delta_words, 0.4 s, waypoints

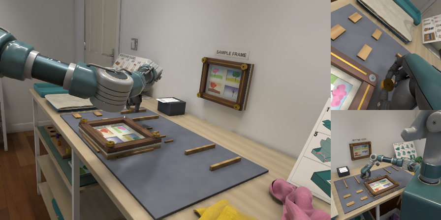R -118 311 1018, -1 100 1, -59 -1 81, 11, tips 17 29 107, 18 64 108, 6 44 66, -10 42 58, -22 41 53. Base. Camera 1188, 3 27 96, 100 -10 0

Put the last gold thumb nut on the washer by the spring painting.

R left 22 down 1 away 8 ccw 16 close 11t500502499i501495498m500500500r500500500l501500500 B500500500
